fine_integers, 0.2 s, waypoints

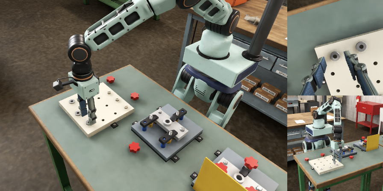R 622 -120 925, 0 -1 -100, -1 -100 1, 46. Base. Camera 907 434 1543, -55 -53 -65, -73 68 7
62194,-11962,92467,31356,-190,-10,4632,0,0,0

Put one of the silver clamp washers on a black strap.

62098,-11935,91868,31355,-191,-10,4633,-6,1,0
